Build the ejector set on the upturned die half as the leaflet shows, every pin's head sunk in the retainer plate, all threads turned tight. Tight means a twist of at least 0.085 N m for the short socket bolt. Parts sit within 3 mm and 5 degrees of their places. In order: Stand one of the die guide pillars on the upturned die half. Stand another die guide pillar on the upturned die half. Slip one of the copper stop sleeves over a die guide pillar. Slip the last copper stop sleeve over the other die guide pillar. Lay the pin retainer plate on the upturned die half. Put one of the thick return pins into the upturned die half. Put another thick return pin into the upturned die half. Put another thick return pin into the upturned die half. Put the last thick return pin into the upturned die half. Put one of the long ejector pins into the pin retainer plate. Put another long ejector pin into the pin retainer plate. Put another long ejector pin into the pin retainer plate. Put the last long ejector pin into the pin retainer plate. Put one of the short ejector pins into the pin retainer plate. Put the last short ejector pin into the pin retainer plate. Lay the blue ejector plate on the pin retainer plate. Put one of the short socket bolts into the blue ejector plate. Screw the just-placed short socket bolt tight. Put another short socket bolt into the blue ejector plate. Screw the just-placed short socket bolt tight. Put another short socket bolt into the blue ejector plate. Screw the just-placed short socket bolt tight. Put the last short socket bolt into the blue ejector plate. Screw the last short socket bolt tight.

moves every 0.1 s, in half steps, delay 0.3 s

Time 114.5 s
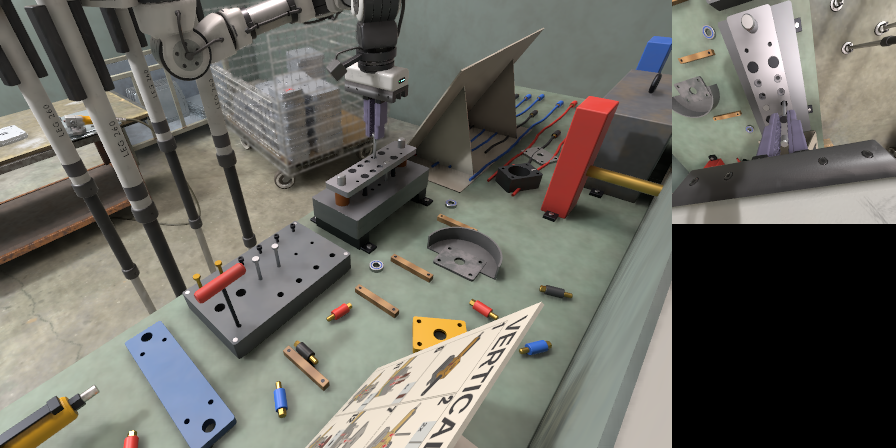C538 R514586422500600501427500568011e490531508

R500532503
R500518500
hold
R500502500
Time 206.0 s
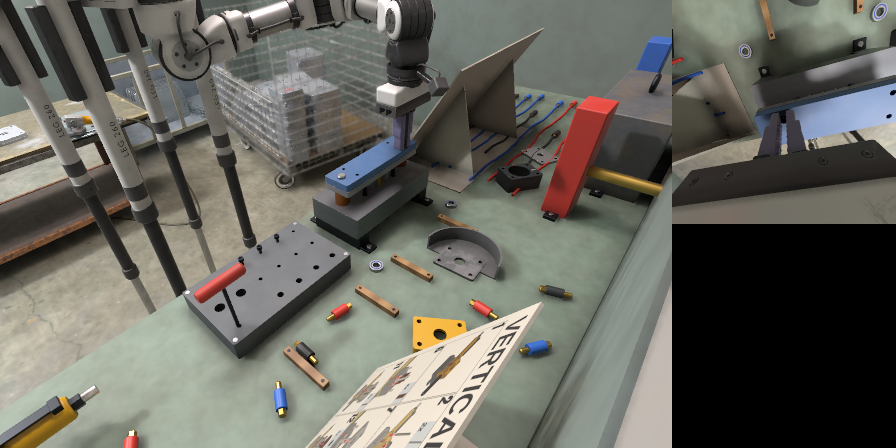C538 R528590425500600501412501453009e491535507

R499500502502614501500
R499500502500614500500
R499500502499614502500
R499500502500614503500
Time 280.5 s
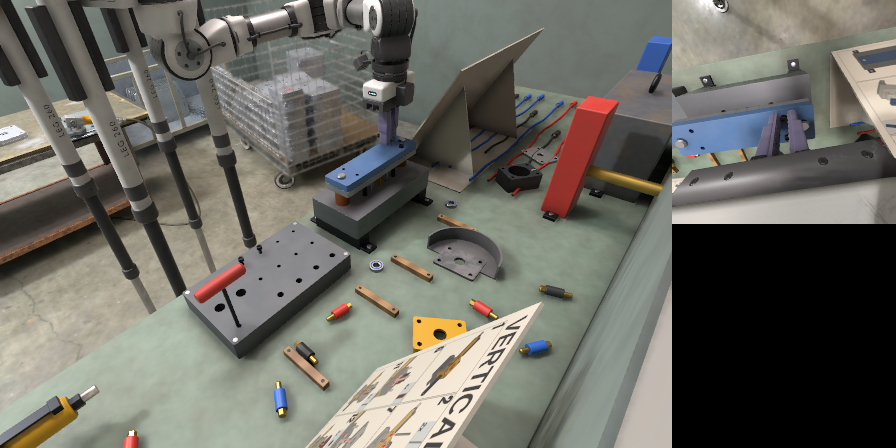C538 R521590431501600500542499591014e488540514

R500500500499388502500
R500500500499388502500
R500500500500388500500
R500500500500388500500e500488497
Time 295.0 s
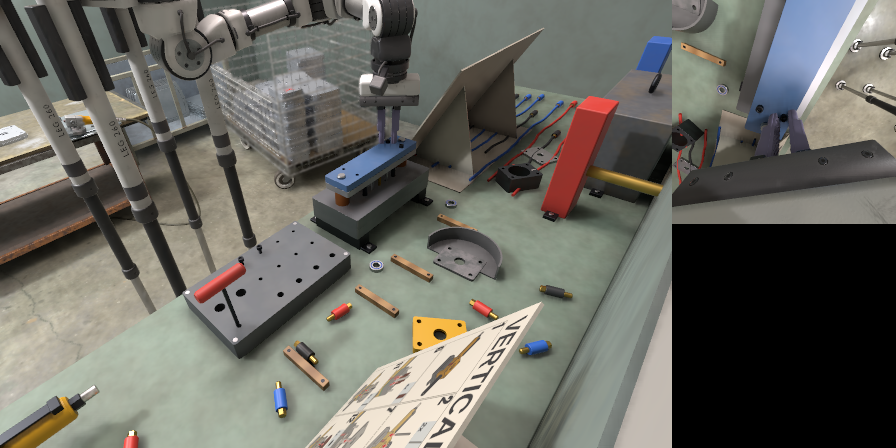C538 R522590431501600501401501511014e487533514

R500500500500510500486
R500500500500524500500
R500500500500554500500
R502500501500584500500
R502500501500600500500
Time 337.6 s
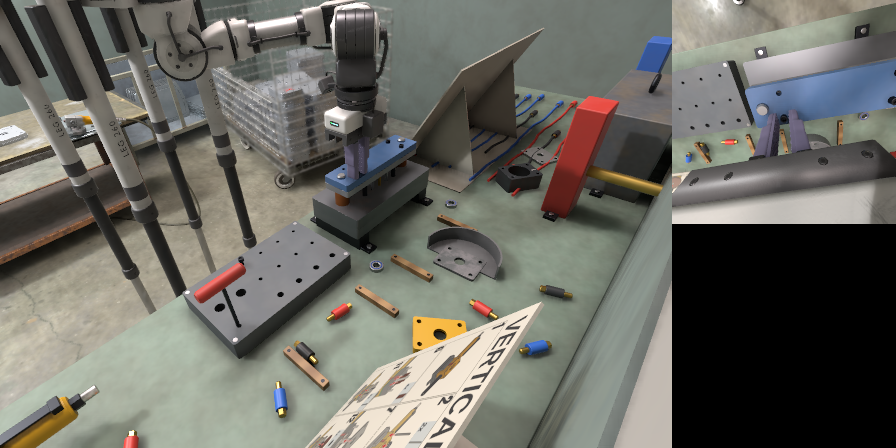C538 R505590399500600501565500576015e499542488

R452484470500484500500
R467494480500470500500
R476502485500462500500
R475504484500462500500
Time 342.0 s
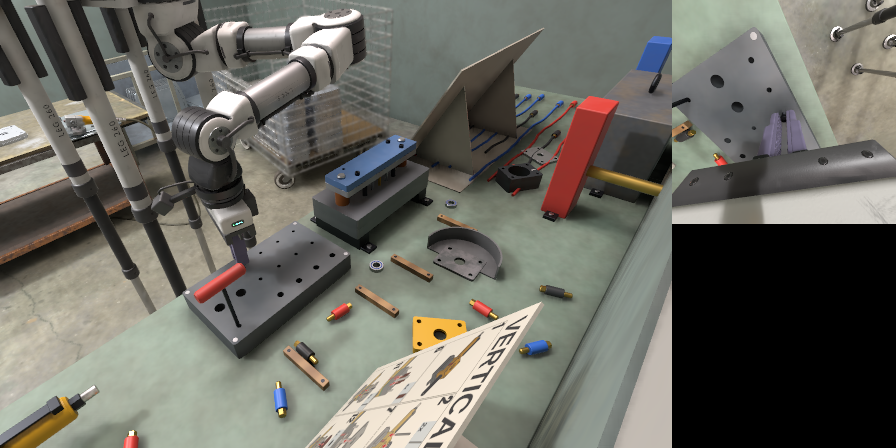C538 R453612367501600501447500585009e499541443

R500486500
R502468501
R505438504
R511416509
R524402521
R538406535500498500500
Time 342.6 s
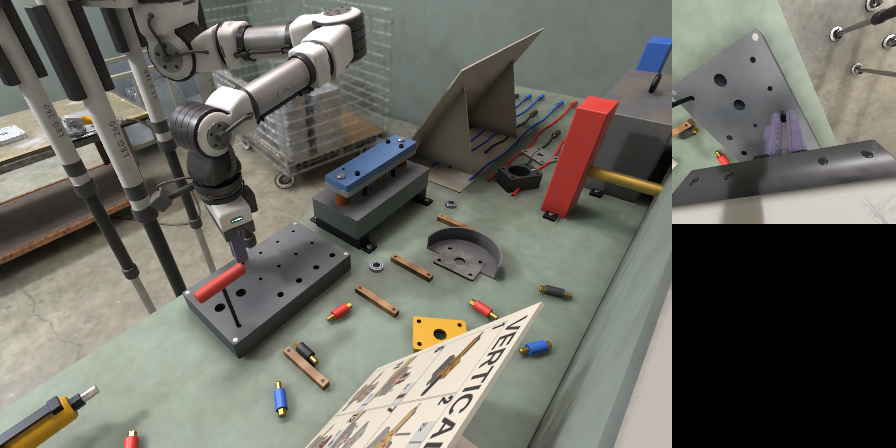C538 R453605367501600501447500585009e499538444

R546428542500490500500
R544452540500480500500
R535472533503472500500
R530484526503466500500
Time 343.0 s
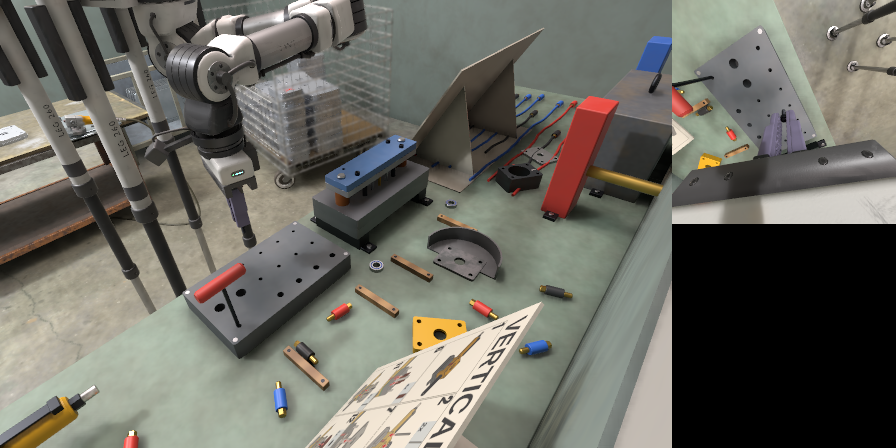C538 R459588372501600500446500584009e499529454

R527488523500462500500
R529490525498460499500
R530490526500460500500
R532492527500460500500
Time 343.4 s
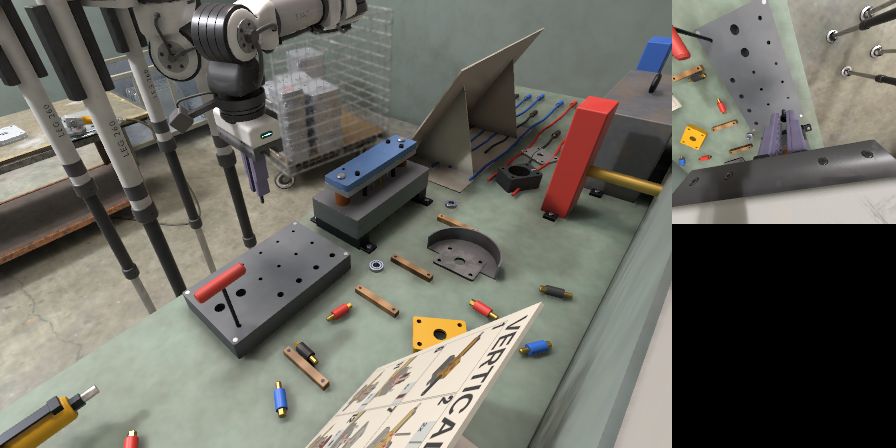C538 R467582379501600501427500569009e499526462

R534494528500460500500
R534496531500460500500
R540496536500462500500
R547496540500462500500
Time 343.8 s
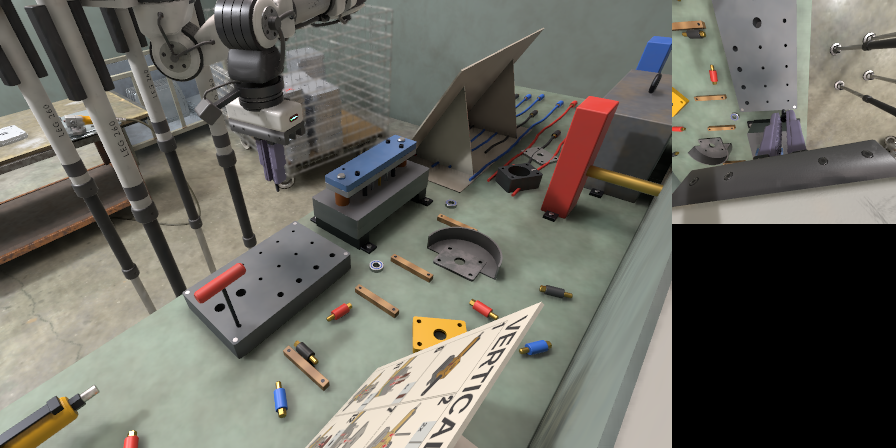C538 R472581384501600501412500548009e499524470

R550496543500460500500
R550496543500460500500
R549496541501462498500
R546496539501462498500
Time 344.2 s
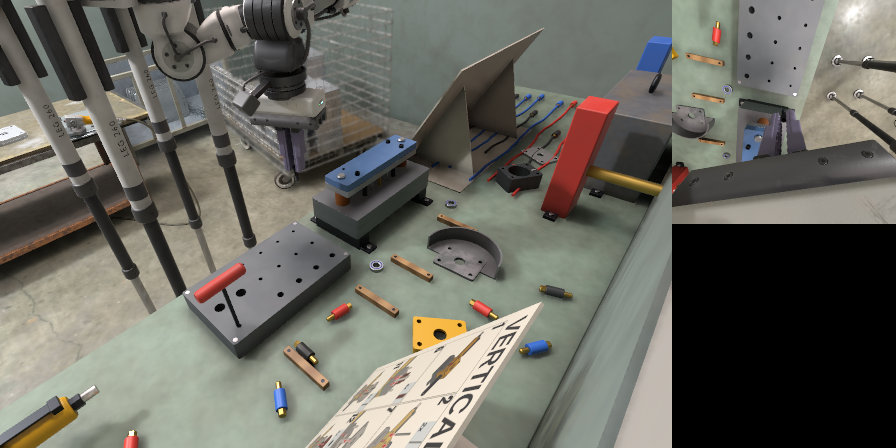C538 R482580392500600501402500519009e497522481

R535498530500460500500
R523500522498462499500
R525502524498470499500e494506526
R532506527500480500500e494510529
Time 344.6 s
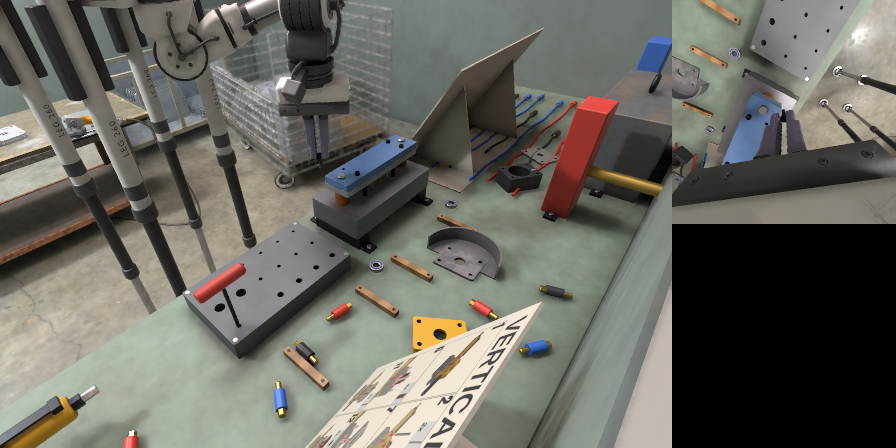C538 R490579400501600501400501495009e495521490

R530514526500488500500
R521520518
R511514509
hold
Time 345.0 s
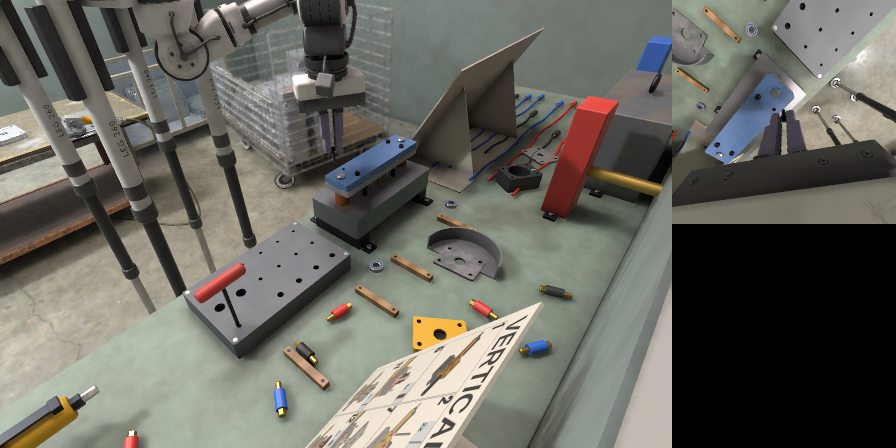C538 R496580405501600501403501475009e493522495

hold
hold
R500502497
R501506496
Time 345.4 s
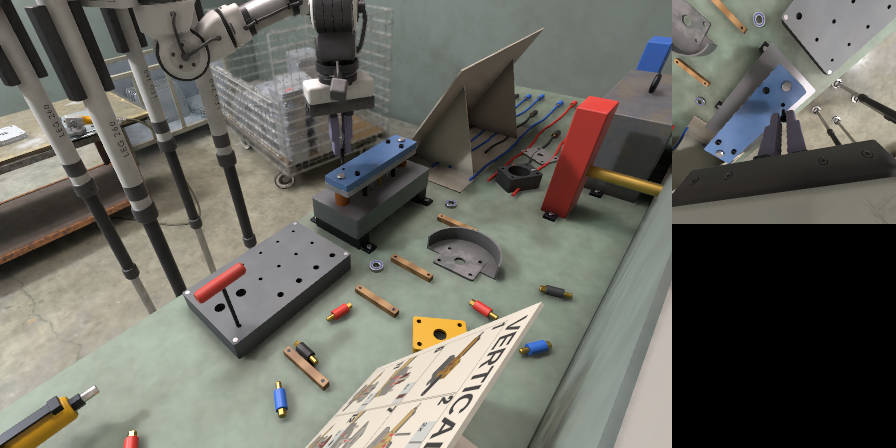C538 R498582407501600501403501475009e493523496

R502508494
R502506494502500501500
R501504496
R500504497
R500506500
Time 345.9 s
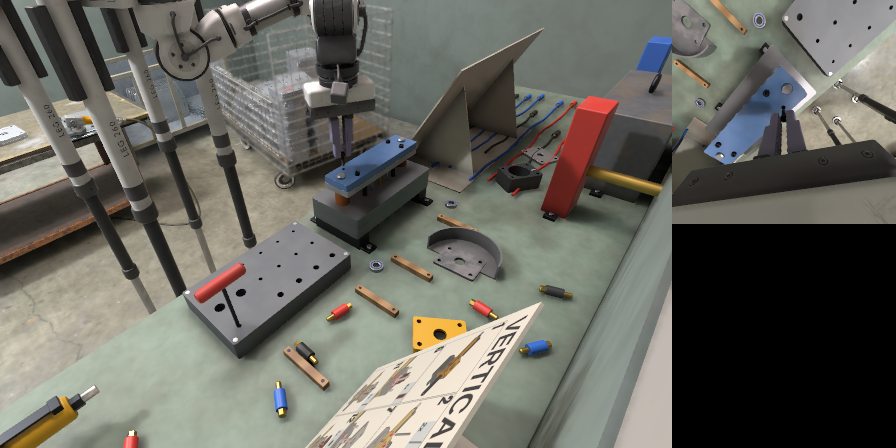C538 R498584405500600501403501475009e494523495

R500510500
R500514500
R500516500
R500514500
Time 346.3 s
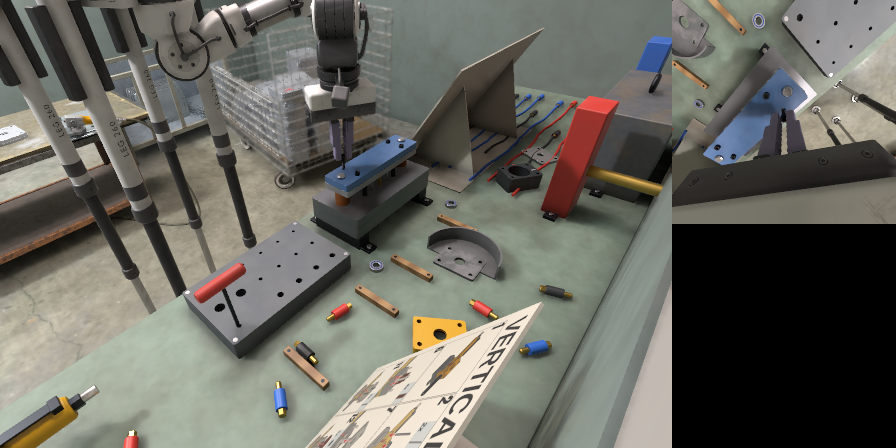C538 R498585405501600501403501475009e494524495

R500512500
R500510500
R500508500
R501506498
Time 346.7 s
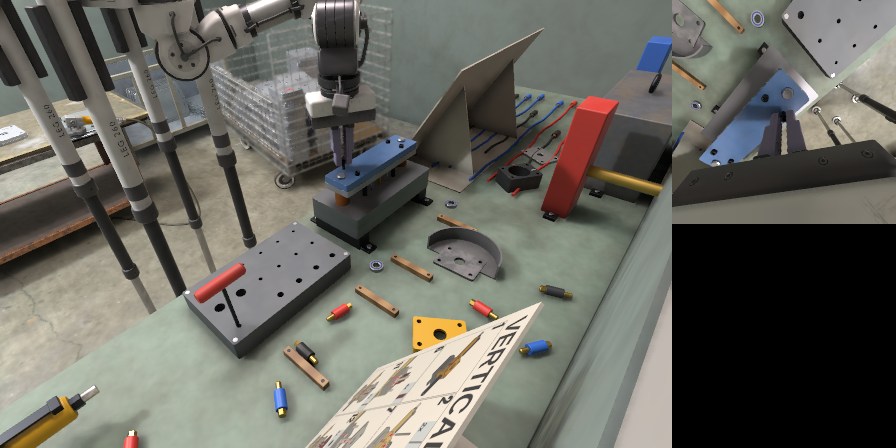C538 R498588405500600502403501475009e495525495

R501506498
hold
hold
hold
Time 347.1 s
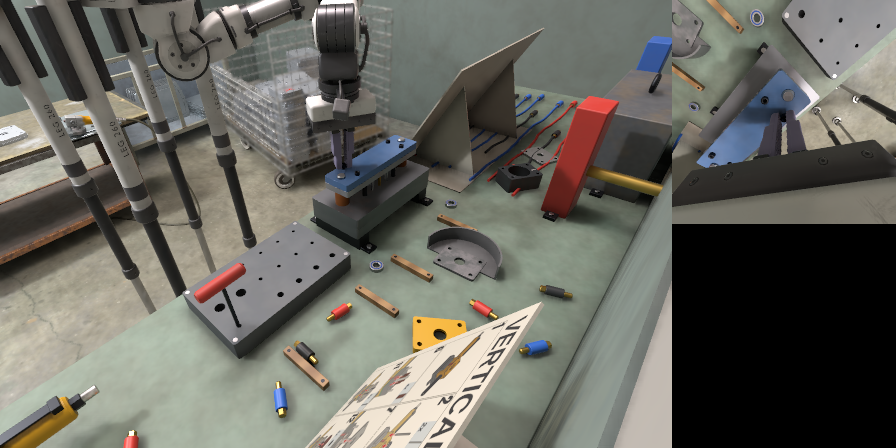C538 R498589405500600502403501475009e495526494

R500502500500510500500
R500502500500524500500
R500502500500560500500
R500502500500594500500
R500502500500614500500
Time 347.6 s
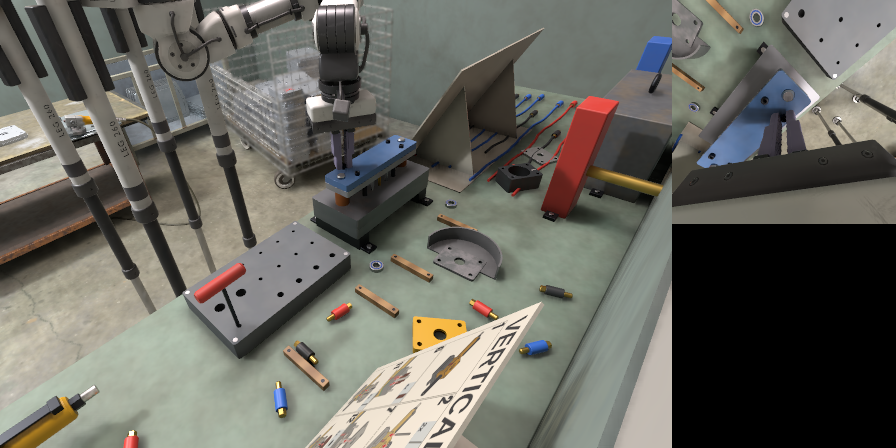C538 R498589405500600502402501479009e495526494

R500502500500618500500
R500502500500618500500
R500502500502618501500
R500502500502620501500
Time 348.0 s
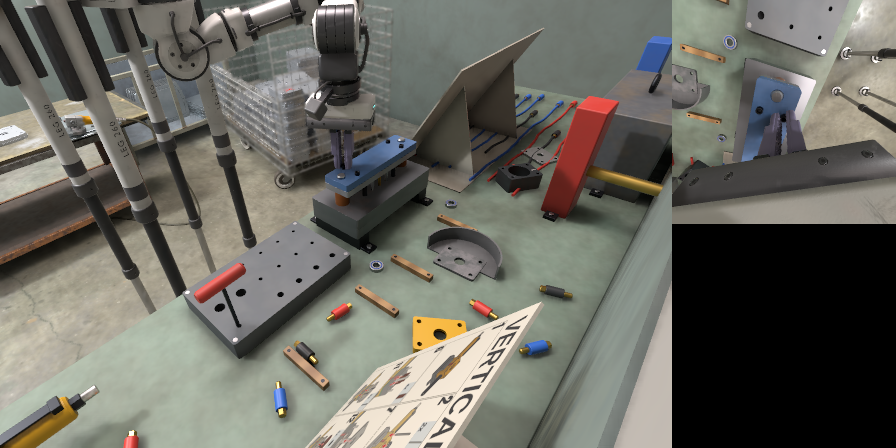C538 R498589405501600501409500542009e496531495

R500502500502620501500
R500502500500618500500
R499502502502618501500
R499502502502618501500
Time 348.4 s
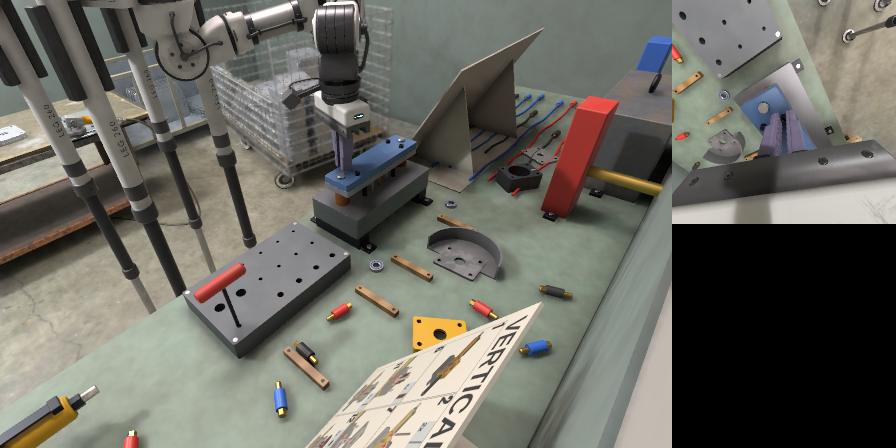C538 R498589405501600501469499595009e497535495

R499502502502618501500
R499502502502618501500
R499502502502608501510
R500502503502562501505
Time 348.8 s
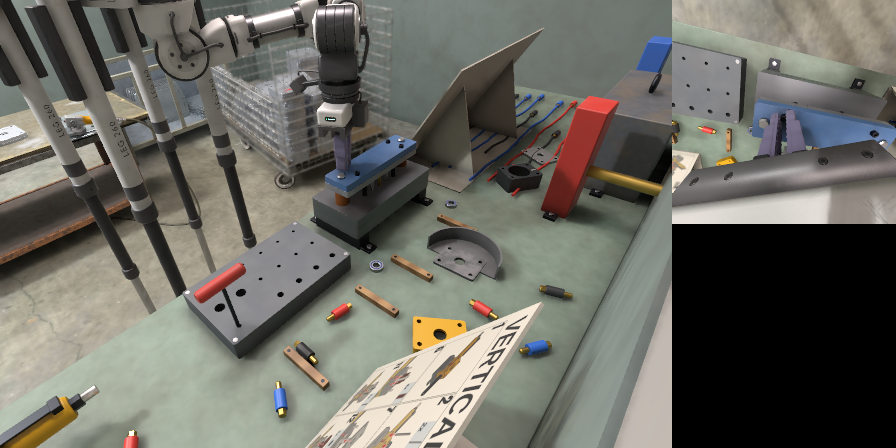C538 R498589405501600501549499587009e497539494

R500502503500506500500
R500502503500448500500
R500500500500408500500
R500500500500388500500
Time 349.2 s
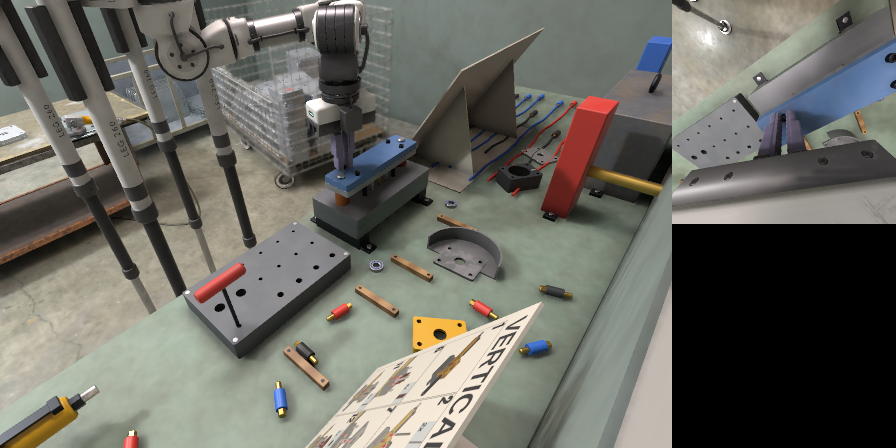C538 R498590405501600501588499548014e497541494

R500500500500384500500e498486499
R500500500500386500500
R500500500500386500500
R500500500500386500500
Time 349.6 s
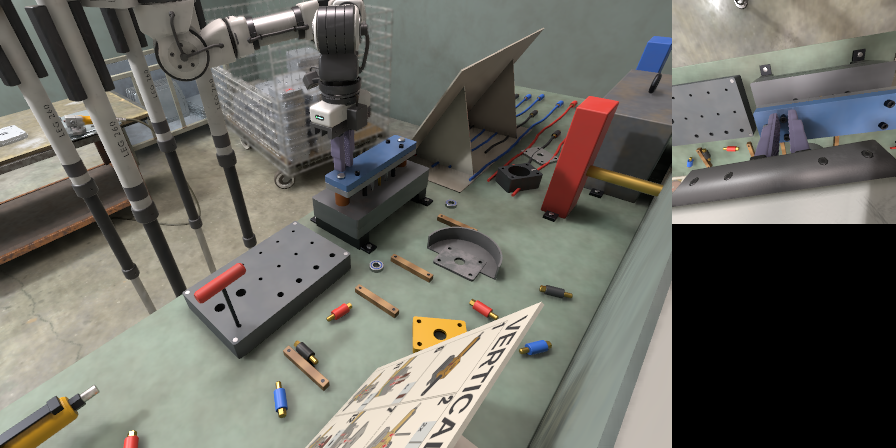C538 R498590405501600501545499589014e497538495

R500500500500384500500
R500500500498386499500
R500500500498386499500e496484502
R500498500500386500500
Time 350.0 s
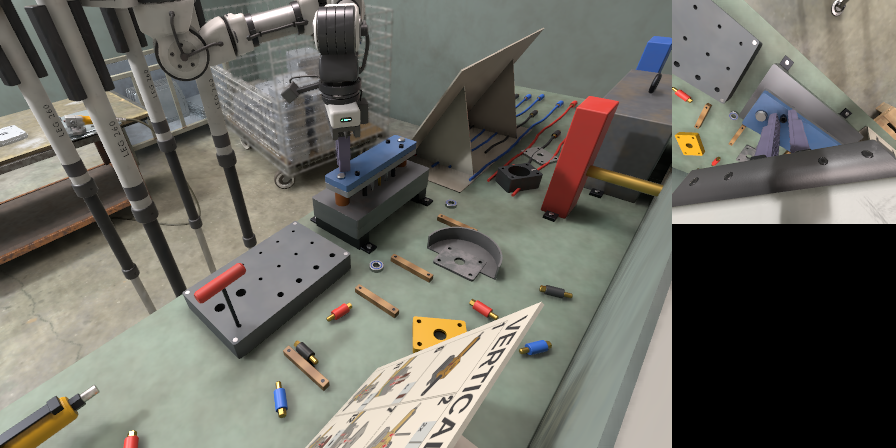C538 R498590405500600501457499590014e496534495

R500500500500384500500
R500500500500386500500
R500500500500386500500
R500498500498386499500
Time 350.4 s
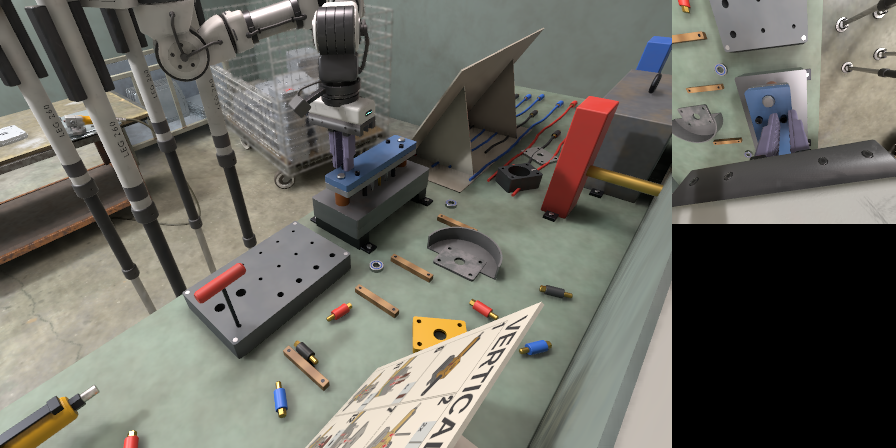C538 R498590405501600501405500532014e496530495

R500500500498386499500e494478500
R500500500500386500500
R500500500500384500500
R500500500500384500500
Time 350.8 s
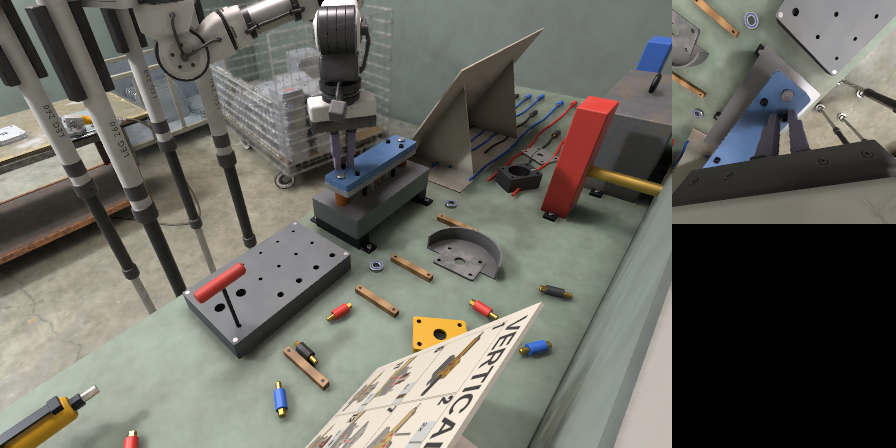C538 R498589405501600501407501463014e494525495

R498500499500386500500
R500500500500386500500e500502500
R500500500498386499500e502510504
R500502500498386499500
